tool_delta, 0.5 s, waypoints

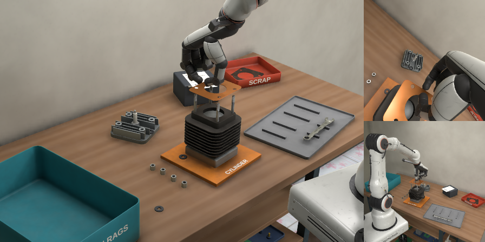R 76 695 1430, 9 99 -7, -74 12 67, 0, tips 24 50 155, 26 80 156, 9 62 94, -14 59 84, -31 58 76. Base. Camera 904, 1 49 87, 100 -2 0

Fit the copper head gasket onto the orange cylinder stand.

R500499509499500501501t501503498i500498499m500500500r500500500l501499501 B500500500
